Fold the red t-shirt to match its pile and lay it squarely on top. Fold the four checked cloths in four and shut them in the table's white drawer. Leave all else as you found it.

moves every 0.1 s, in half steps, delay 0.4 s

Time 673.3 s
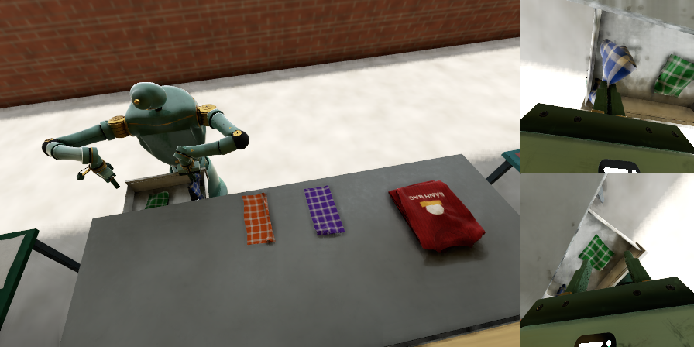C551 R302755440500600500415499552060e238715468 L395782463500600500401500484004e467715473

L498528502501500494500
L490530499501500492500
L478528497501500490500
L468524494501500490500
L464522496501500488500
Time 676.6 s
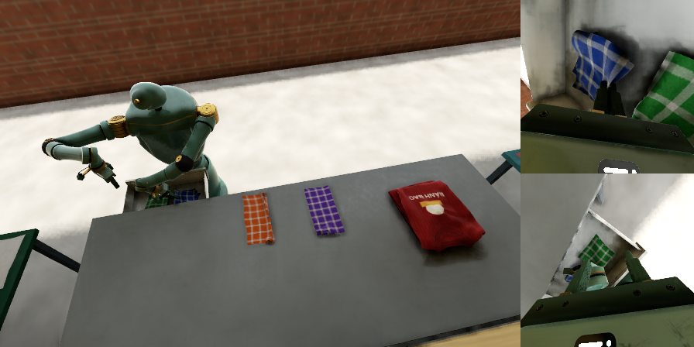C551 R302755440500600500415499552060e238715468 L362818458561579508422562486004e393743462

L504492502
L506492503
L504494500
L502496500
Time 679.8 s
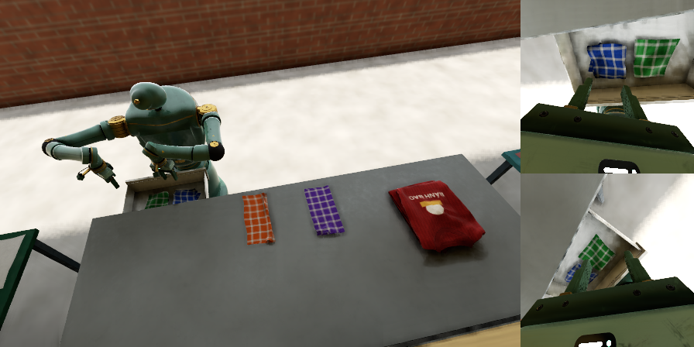C551 R302755440500600500415499552060e238715468 L371764455507600500403506522057e440719459

L535466494502518504500
L527476495502512502500
L512488497500506500500
L504496500
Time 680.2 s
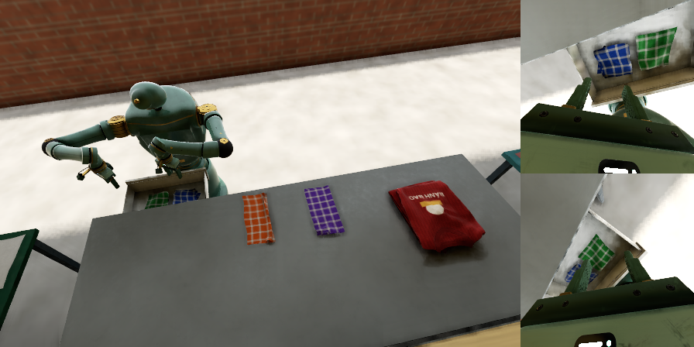C551 R302755440500600500415499552060e238715468 L380756453501600500408501539060e450717463

L500498502
L500498502500500500500
hold
B500504500
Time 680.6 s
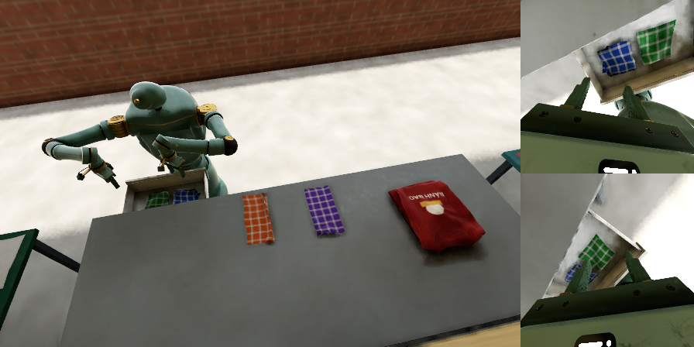C551 R302755440500600500415499552060e238715468 L384753452500600500411500545060e453716464

B500511500
B500519500
B501527501
B501535501
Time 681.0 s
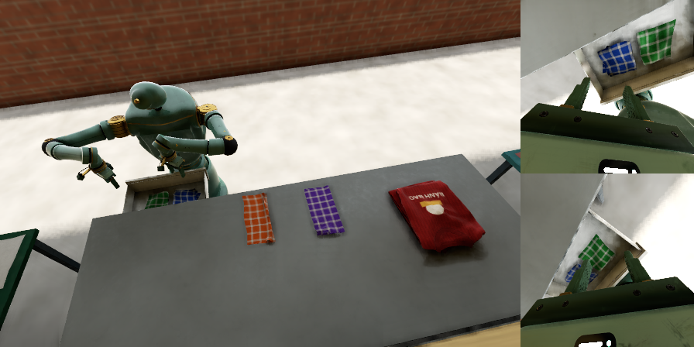C551 R302755440500600500415500552060e238715468 L384752452500600500411500545060e453716464

L502500500 B501543501
B500550501
B501556501
B501561501
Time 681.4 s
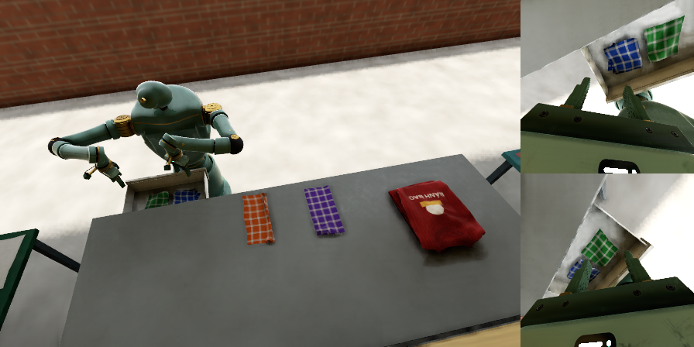C551 R315755442500600500415500552060e249715470 L397753454500600500410500544060e464716466

B501565501
B501569501
B501572501
B501574501
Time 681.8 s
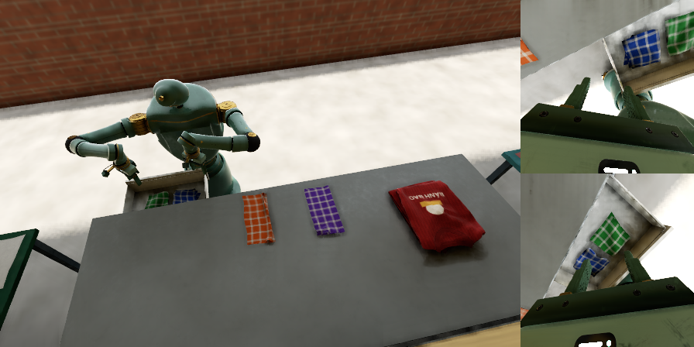C551 R335755445500600500414500552060e271715472 L417752457500600500410500544060e487716470

B501575501
B501574501
B501573501
B501572502
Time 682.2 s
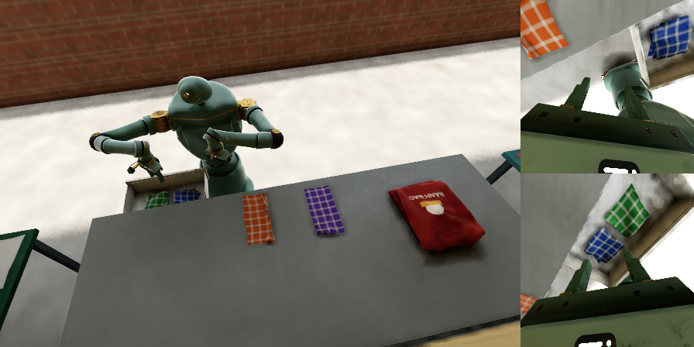C551 R369755450500600500414499552060e301715477 L451753462500600500410500544060e516716474

B501569502
B501565501
B501560501
B501555501
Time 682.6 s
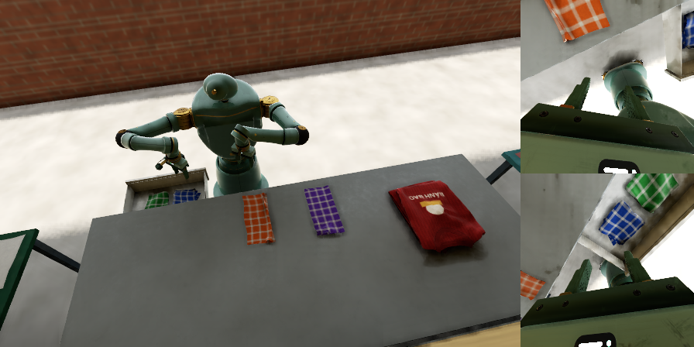C551 R396755453500600500414499551060e331715481 L478753466500600500410500544060e547716479

B501548501
B501541501
B501534501
B500527500
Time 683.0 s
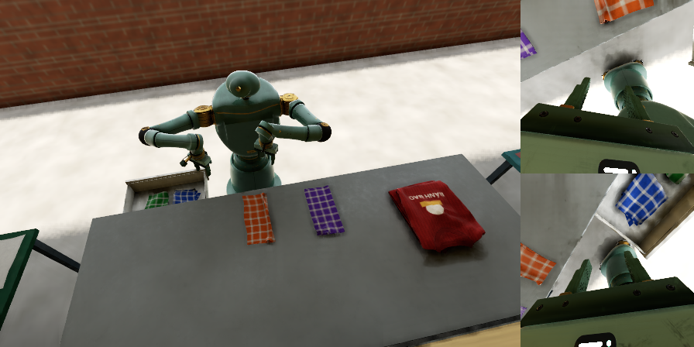C551 R424755458499600500414499551060e357715484 L506753471500600500410500543060e572716484

B500519500
B500510500
hold
hold
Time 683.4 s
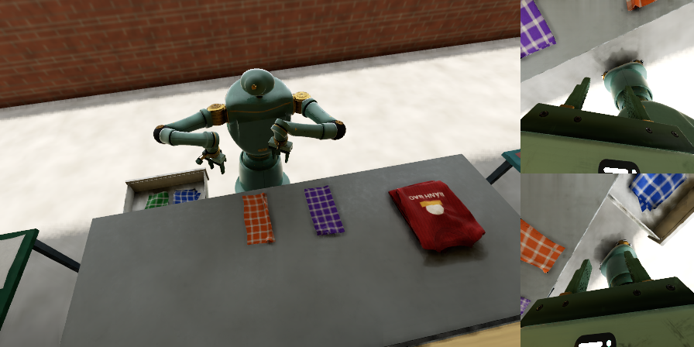C551 R437755459499600500414499551060e372715486 L518753472500600500410500543060e587716486

hold
hold
R511500491500504500500 L511500489500504500500
R520500480500508500500 L523500476500510500500
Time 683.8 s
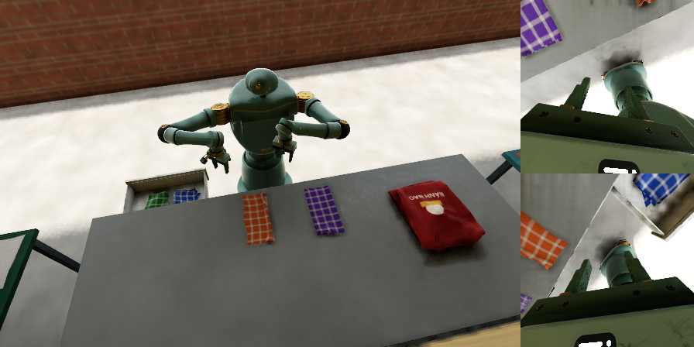C551 R439755460500600500414499551060e374715487 L520753473500600500410500543060e590716486

R534500466500512500500 L539502462500514500500
R543500457498516500500 L548502453500518500500
R548502453498520500500 L552504448500522500500e526506515
R546504453498520500503 L553504446500524500503
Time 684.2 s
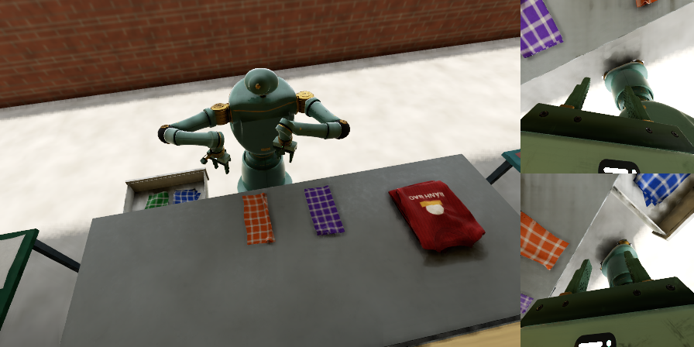C551 R442755457500600501416499554060e376715484 L523753470500600500412500547060e591717487

R546504453500520500500 L553506446498524500500
R546504453498520500500 L553508446498524500500e515510510
R548506451498522500500 L553510446498524500500
R548506453498522500500 L550508447498526500500
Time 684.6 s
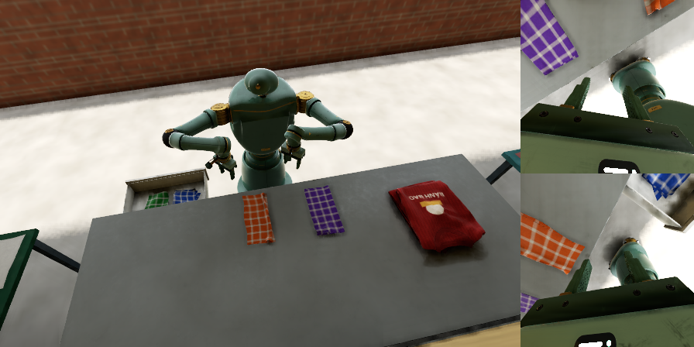C551 R450755448499600500423499564063e385714475 L533753460500600501419499559063e596719490

R546508451498524500500 L550512447498528498500e502518500
R546510451498526500500 L549514445500528498500e498516498
R544510451498526500500 L546516447500530500500e494518495
R544512451498526500500 L544518449498532500500e493520495
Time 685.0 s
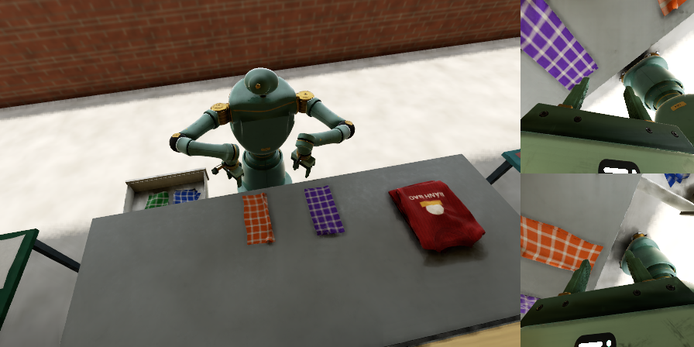C551 R460757438499600501434499575063e396714468 L543755448499600500431499573063e598723491

R542516450498526498500 L544520449498530500500e491518495
R542522452498526498500 L542526448498526500500e483528490
R540528452498524500500 L540532448498524500500
R540536452498524500500 L538540452498522498500
